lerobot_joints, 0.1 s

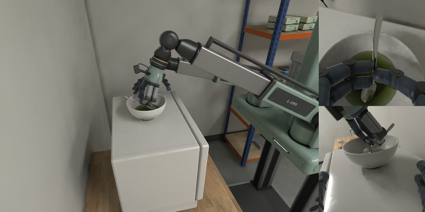R joints 10 103 190 77 -85 20, 710 -46 57, 31 93 -19, 94 -33 -8, 126, tips 0 -75 146, 12 74 147, -12 74 147. L joints -11 117 272 -11 -91 109, 766 76 61, 45 10 -89, 19 -98 -1, 0, tips 0 10 130, 12 -6 130, -12 -6 130. Torso joints 704. Camera 815 717 420, -15 -85 -51, -98 19 -3
{"right_j1.pos": 10.0, "right_j2.pos": 103.3, "right_j3.pos": 189.8, "right_j4.pos": 77.2, "right_j5.pos": -84.8, "right_j6.pos": 19.5, "right_grip.pos": 100, "right_thumb_x.pos": 0.0, "right_thumb_y.pos": -74.7, "right_thumb_z.pos": 145.6, "right_index_x.pos": 11.5, "right_index_y.pos": 74.3, "right_index_z.pos": 146.5, "right_middle_x.pos": -11.5, "right_middle_y.pos": 73.9, "right_middle_z.pos": 147.1, "left_j1.pos": -11.0, "left_j2.pos": 117.0, "left_j3.pos": 271.9, "left_j4.pos": -10.6, "left_j5.pos": -91.3, "left_j6.pos": 109.4, "left_grip.pos": 0, "left_thumb_x.pos": 0.0, "left_thumb_y.pos": 9.6, "left_thumb_z.pos": 129.6, "left_index_x.pos": 11.5, "left_index_y.pos": -6.4, "left_index_z.pos": 130.3, "left_middle_x.pos": -11.5, "left_middle_y.pos": -5.7, "left_middle_z.pos": 129.6, "t1.pos": 704.4}

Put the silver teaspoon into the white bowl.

{"right_j1.pos": 12.3, "right_j2.pos": 104.5, "right_j3.pos": 189.9, "right_j4.pos": 77.9, "right_j5.pos": -87.2, "right_j6.pos": 20.1, "right_grip.pos": 100, "right_thumb_x.pos": 0.0, "right_thumb_y.pos": -75.0, "right_thumb_z.pos": 146.0, "right_index_x.pos": 11.5, "right_index_y.pos": 74.0, "right_index_z.pos": 146.6, "right_middle_x.pos": -11.5, "right_middle_y.pos": 73.0, "right_middle_z.pos": 147.2, "left_j1.pos": -10.5, "left_j2.pos": 116.6, "left_j3.pos": 272.2, "left_j4.pos": -9.1, "left_j5.pos": -91.7, "left_j6.pos": 106.8, "left_grip.pos": 0, "left_thumb_x.pos": 0.0, "left_thumb_y.pos": 5.7, "left_thumb_z.pos": 126.7, "left_index_x.pos": 11.5, "left_index_y.pos": -5.2, "left_index_z.pos": 130.0, "left_middle_x.pos": -11.5, "left_middle_y.pos": -4.6, "left_middle_z.pos": 129.3, "t1.pos": 704.3}
